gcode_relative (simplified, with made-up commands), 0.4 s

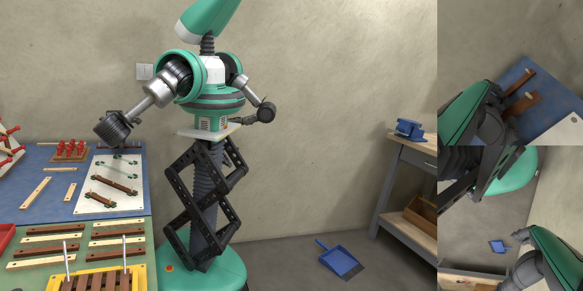R -55 -262 -18, -94 -18 -28, 29 -4 -96, 96, tips 15 -12 123, 21 106 124, 4 106 125, -13 107 122, -28 104 102. L 427 74 30, 2 -2 -100, -57 82 -3, 7, tips 18 -30 107, 18 -61 108, 7 -44 67, -10 -41 61, -22 -41 54. Base. Camera -528 1099 557, 36 -87 -34, -91 -41 9

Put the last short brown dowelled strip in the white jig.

T2 G91 G1 X-34.9 Y33.1 Z2.5 A0.1 B0.1 C-16.3 S3.6
